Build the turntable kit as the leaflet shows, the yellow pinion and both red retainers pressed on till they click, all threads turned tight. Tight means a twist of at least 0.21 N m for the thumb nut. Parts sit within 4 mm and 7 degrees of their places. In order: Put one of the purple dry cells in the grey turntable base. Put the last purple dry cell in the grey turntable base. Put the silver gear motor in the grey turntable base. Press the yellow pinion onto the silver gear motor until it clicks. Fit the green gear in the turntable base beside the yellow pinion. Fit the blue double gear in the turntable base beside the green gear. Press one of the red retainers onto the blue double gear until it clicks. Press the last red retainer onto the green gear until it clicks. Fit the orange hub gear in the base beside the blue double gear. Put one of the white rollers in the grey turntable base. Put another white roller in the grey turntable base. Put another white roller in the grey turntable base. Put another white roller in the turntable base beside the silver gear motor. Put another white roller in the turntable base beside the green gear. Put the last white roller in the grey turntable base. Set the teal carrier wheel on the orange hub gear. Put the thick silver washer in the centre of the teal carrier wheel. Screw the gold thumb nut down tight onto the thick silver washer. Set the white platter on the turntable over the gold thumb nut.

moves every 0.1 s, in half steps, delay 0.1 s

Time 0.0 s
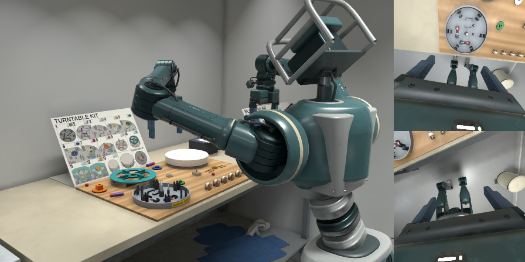C512 R555565580499600501573500569110e622522616 L471571563500600499572500569110e467532491

hold
R514496510
R536490526
R564490546
R586496562
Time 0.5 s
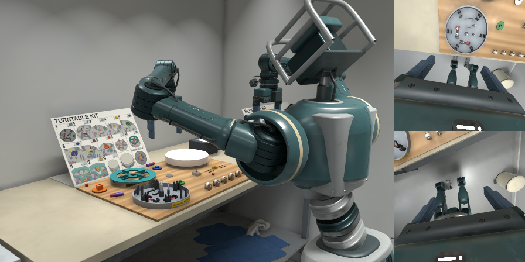C512 R562564585499600501573500569110e630526616 L470571563500600499572500569110e467532491

R597510571e609554491
R598522573499500498500e608560483
R581530559e589558481
R558538542499500498500e564548483
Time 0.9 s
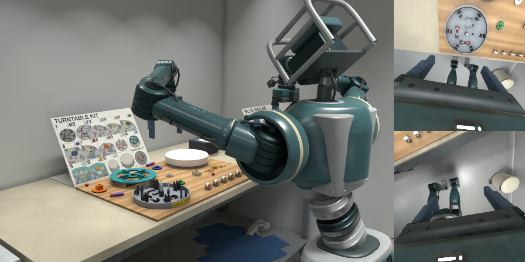C512 R582567600499600500573500569110e652538614 L471571563500600499572500569110e467532491

R533532523
R514514510
hold
R498500501
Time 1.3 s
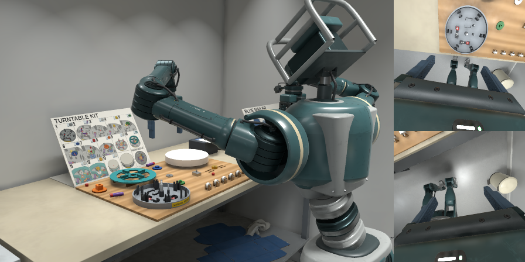C512 R586571604500600500573500569110e657542612 L471571563500600499572500569110e466532491

hold
B503498496
B509493486
B518486473
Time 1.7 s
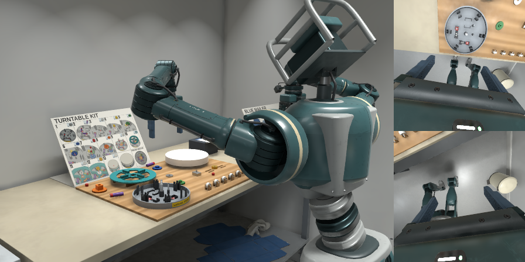C512 R587571605500600501574499567110e659542613 L471570567500600500573500568110e466532494

B526479459
R501502504 B534473448
B539468439
B543465433
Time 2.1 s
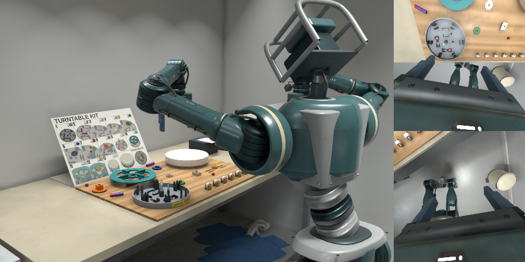C512 R599571619500600501582500558110e669542617 L480570595500600500581500559110e466532518

B544463430
B544463431
B542464433
B538468439
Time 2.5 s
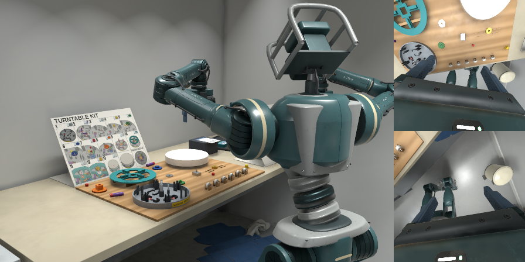C512 R627572641500600500593500538110e696542623 L505571645500600499592501538110e475532578

B533472447
B527478458
B519485470
B510493484
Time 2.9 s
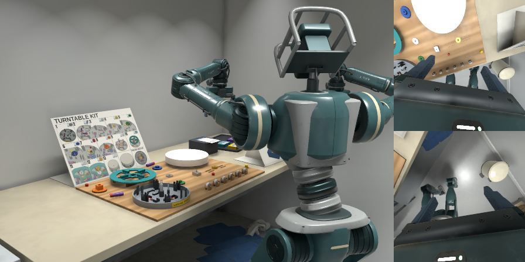C512 R644572649500600500597500526110e709542623 L523571669499600499596501527110e484532604

hold
hold
hold
hold
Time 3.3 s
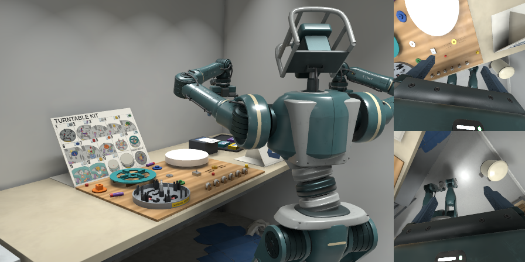C512 R645571649500600500597500524110e712542622 L525570671500600500597500525110e486532610

hold
hold
hold
L472496503500482500460
L437492506501460497460
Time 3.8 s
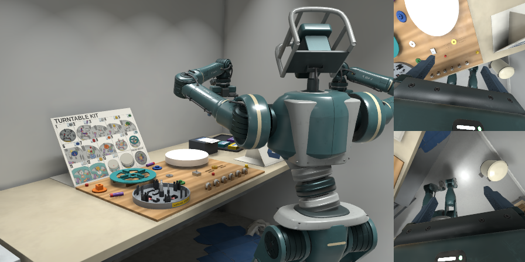C512 R646572650500600500597500524110e712542622 L525570671500600499597500526110e486532609

L404496509501438497460
L384506511501424497460
L374516513503416497460
L375526512503416497460
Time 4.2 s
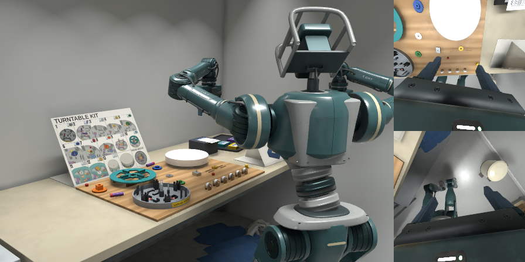C512 R646572650500600500597500524110e712542622 L504571673502600501573498568074e478534602

L377534511504416499460
L380544513504418499462
L384554511504418501500e484520489
L390564511504420501500e489520491
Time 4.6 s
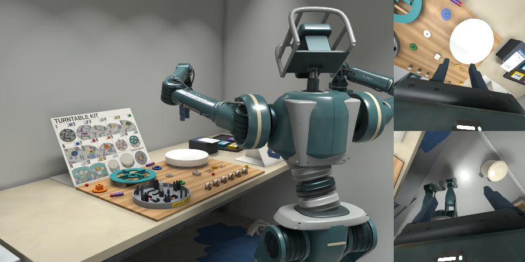C512 R646572650500600500597500524110e712542622 L477579675502600504519495598038e474539599

L398574511504422501500
L408584509504424501500
L418596508503426503500
L429606507503430503500
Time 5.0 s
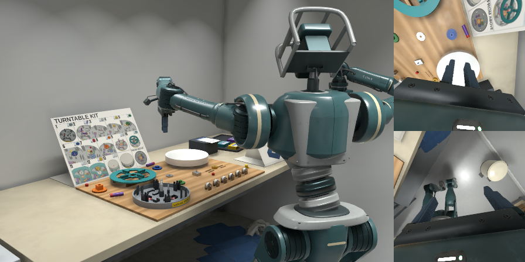C512 R646572650500600500597500524110e712542622 L456595676498600507462493592023e473547600

L446612508503434503500
L460614505503440503500
L474598504503452503500
L486574503503464501500
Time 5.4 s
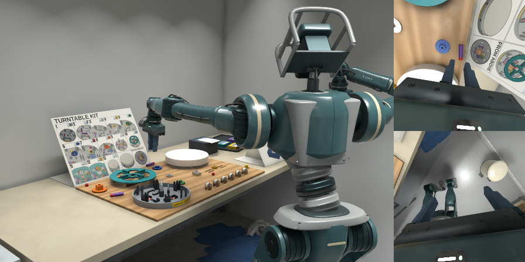C512 R646572650500600500597500524110e712542622 L445619677492600506424490564023e476558605

L494540502
L501512502500494500500
hold
hold
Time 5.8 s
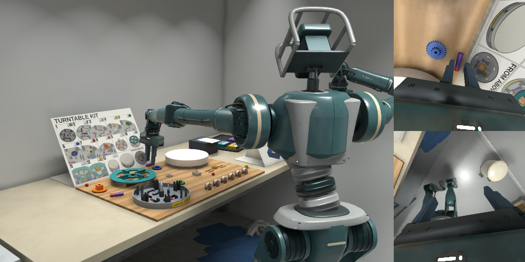C512 R646572650500600500597500524110e712542622 L443627677491599505416490554023e477561606

hold
hold
L499506503502502499500
L499514504
L501518504500502500500
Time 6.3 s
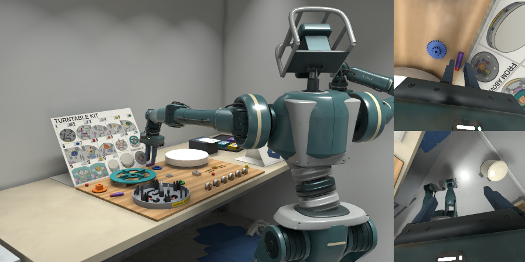C512 R646572650500600500597500524110e712542622 L443627678491599506417490554023e478561606

L501518502
L500514500
L498510501
L500506500
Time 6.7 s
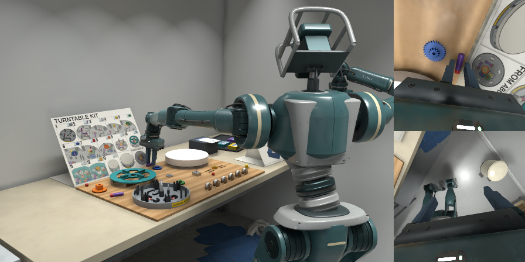C512 R646572650500600500597500524110e712542622 L443631678491599506417490555023e479563608

hold
hold
L500500500500500500477
hold
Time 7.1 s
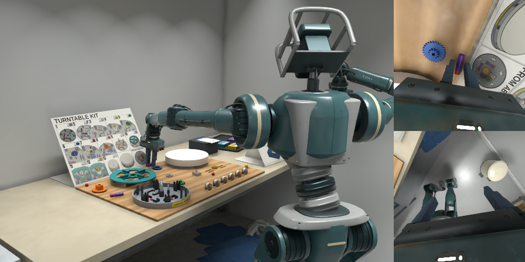C512 R646572650500600500597500524110e712542622 L443631678491599506417490555023e479563607

hold
hold
hold
hold
L502468493
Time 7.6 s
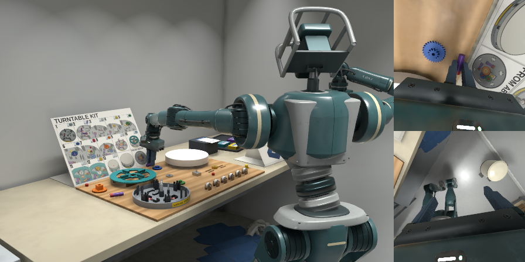C512 R646572650500600500597500524110e712542622 L443631678491599506417490555013e479563607

L503436484
L508418460499502498500
L516420435
L523426412499504496500
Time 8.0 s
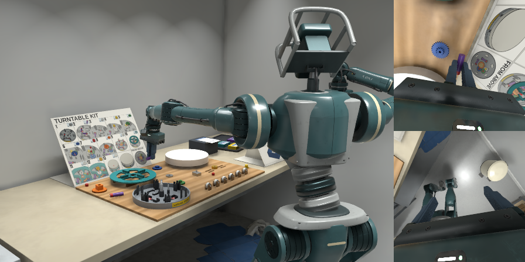C512 R646572650500600500597500524110e712542622 L444620674491599506417490556013e472556600

L528436394
L530450382497504497500e457478377
L532462375
L534474373496504495500
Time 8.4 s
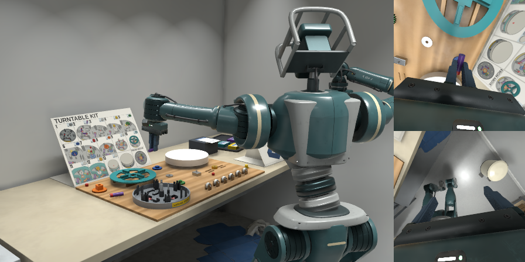C512 R646572650500600500597500524110e712542622 L451606649493600506419491558013e459549568

L533480371496504495500
L533488371
L535494370497502497500
L535500370496504495500
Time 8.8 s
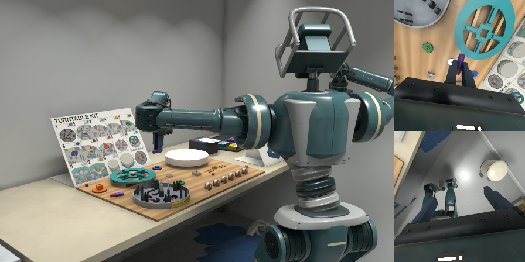C512 R646572650500600500597500524110e712542622 L458602626495600505420493560013e458554548

L533506371494504496500
L531516372495504497500e542548387
L532524374497504497500e558550382
L532536375497504497500e572536381
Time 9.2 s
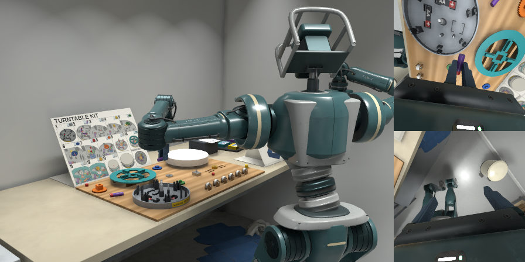C512 R646572650500600500597500524110e712542622 L467604595497600503422496562013e469566517

L530548380497504497500e586514385
L525560403497502497500e582494403
L516568435497502497500e560484434
L508568466e532490468
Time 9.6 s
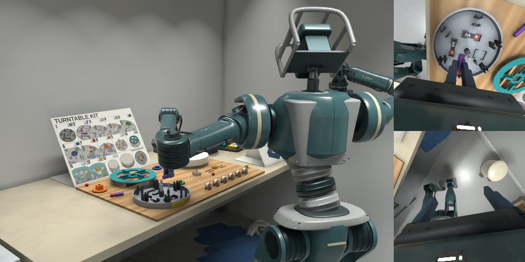C512 R646571650500600500597500524110e712542622 L473615573499600501423499564013e485567497

L502562487e511496490
L499542498e502504499
Le500504500
hold
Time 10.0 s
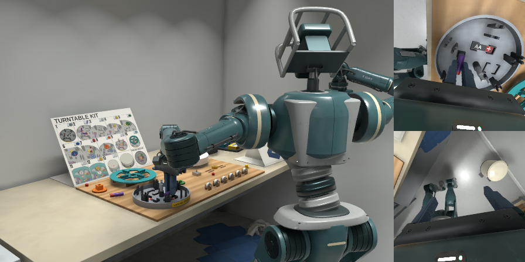C512 R646571650500600500597500524110e712542622 L474626570500600500424500565013e486567496

hold
L503504501
L505510503500498500500
L503514501
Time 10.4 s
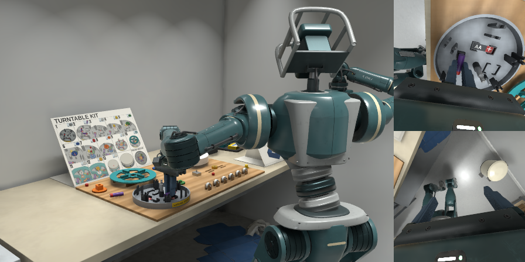C512 R646572650500600500597500524110e712542622 L474627570500600501424500564013e486567496

L500512500
L500508500
hold
hold
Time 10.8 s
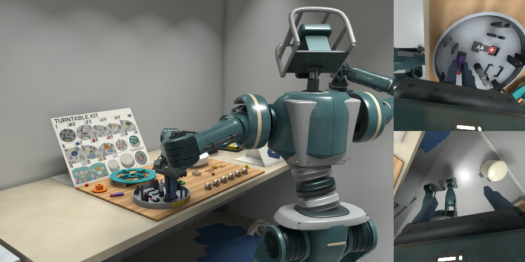C512 R646572650500600500597500524110e712542622 L474629570500600501423499564013e486566496

L500510500
L500518500
L500518500
L500518500
hold
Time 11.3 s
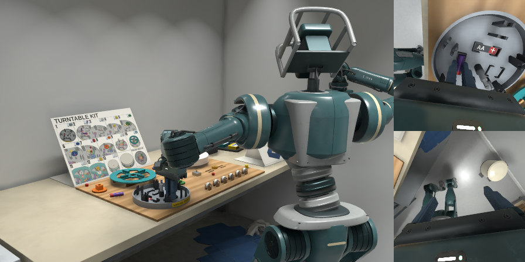C512 R646572650500600500597500524110e712542622 L474630570500600501423499564013e486566496

hold
hold
L499510498
L499504498500500500510
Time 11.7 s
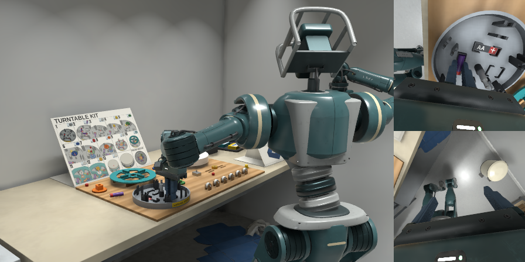C512 R646572650500600500597500524110e712542622 L474630570499600501423499564013e486566496

L499502498500500500507
L500502500
hold
L500496500
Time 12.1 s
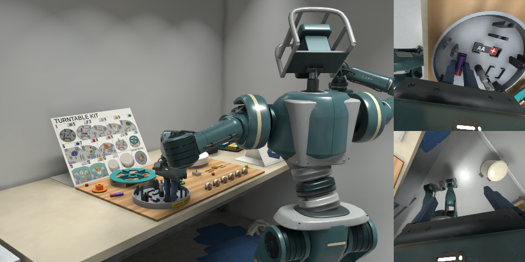C512 R646572650500600500597500524110e712542622 L474631570500600501423499564020e486566496

L500474500
L500450500e505504496
L496434501500502500500e502506499
L486430503499506498505e494502506
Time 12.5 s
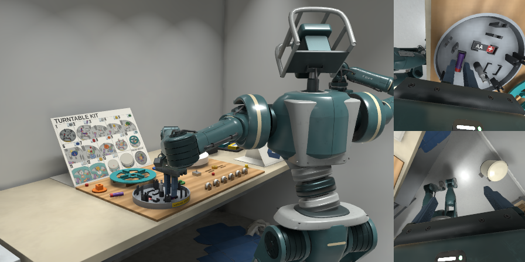C512 R646571650500600500597500524110e712542622 L474625570499600501423499564020e486566496

L453432509499514498500e478496518
L416438520500520500500e463492534
L391458526498524501500e452488546
L380482527498526501500e451490554
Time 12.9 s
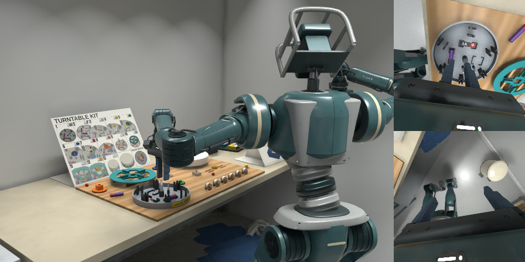C512 R646572650500600500597500524110e712542622 L461609573500600501431499573025e479565502

L379508528498526501500
L380528527499526503500
L390554524499526503500
L402572522499524503500
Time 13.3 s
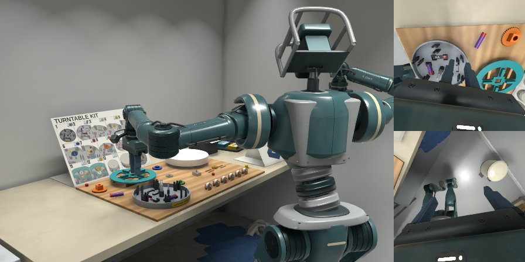C512 R646572650500600500597500524110e712542622 L436612578501600500446501584025e470562514

L433576514499520503500e478500541
L462566506501514502500
L484540501
hold
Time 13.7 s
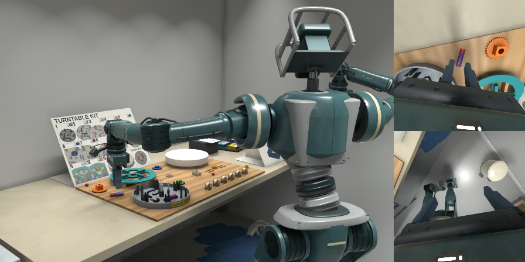C512 R646571650500600500597500524110e712542622 L424626581501600500458501591025e466561520

L500502500
hold
L500502500
L500508500
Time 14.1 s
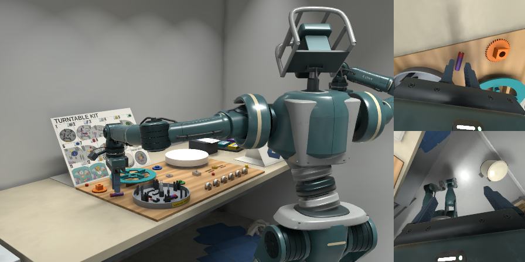C512 R646572650500600500597500524110e712542622 L423627581500600500458500591025e466561520

L500516500498502501500
L500520500
L500520500500500500500
L500514500
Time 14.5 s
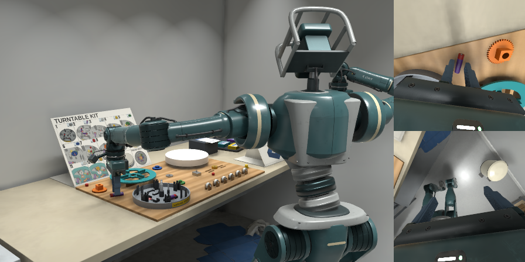C512 R646572650500600500597500524110e712542622 L423630581500600499458501591025e466561521

L500510500
hold
hold
hold
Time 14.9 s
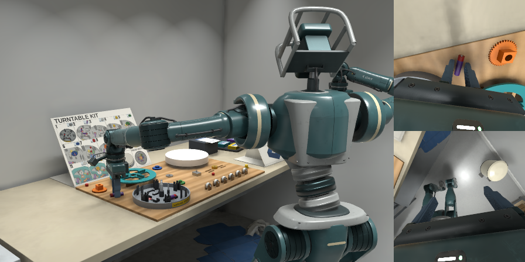C512 R646572650500600500597500524110e712542622 L423632581500600499458501591025e466561521

L500500500500500500475
hold
hold
hold
hold
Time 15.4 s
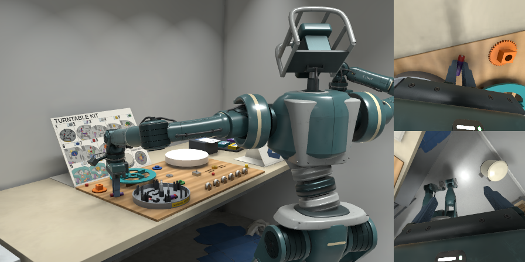C512 R646572650500600500597500524110e712542622 L423632581500600499458501591013e466561521

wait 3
L506474498500512500500
L517448494500526500500
L543436484500548500500
L567442473500568500500e531512448
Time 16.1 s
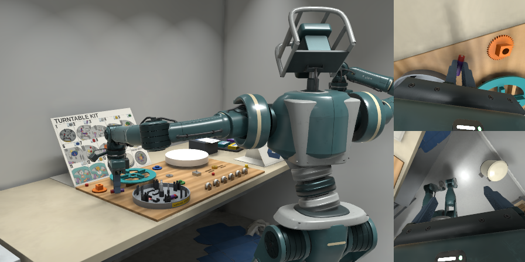C512 R646572650500600500597500524110e712542622 L426625580500600500471500596013e468561517

L582458468498578501500e537512441
L589474468498582501500e539506445
L594488465497582499500e543508446
L592498465499578498500
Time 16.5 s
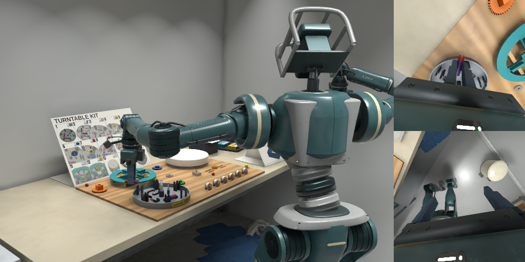C512 R646572650500600500597500524110e712542622 L444616574499600499528501596013e477563504

L573518473499560498500
L549534484499540498500
L525546492499522498500
L509548497e503506497
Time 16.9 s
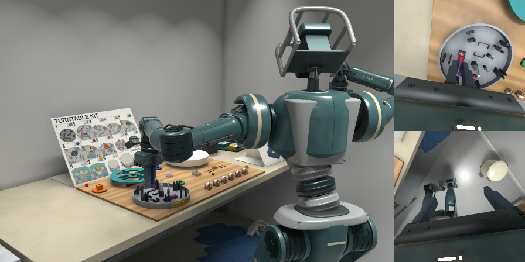C512 R646572650500600500597500524110e712542622 L457621569499600500563501578013e483563498

L502530499
hold
hold
L500500500
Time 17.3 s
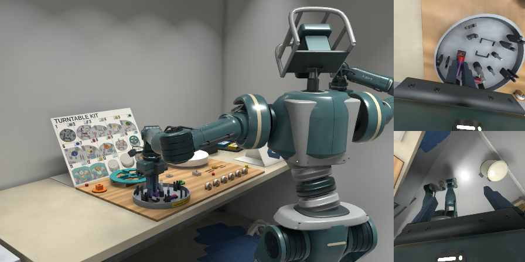C512 R646571650500600500597500524110e712542622 L458626569500600500564501577013e483564498

L500502500
L500506500
L498510501
L498512501
L500512500
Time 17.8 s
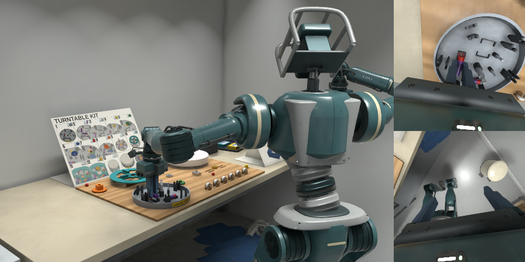C512 R646572650500600500597500524110e712542622 L458627569500600499564501577013e483563499

L500508500
hold
L500502500
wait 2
L500508500
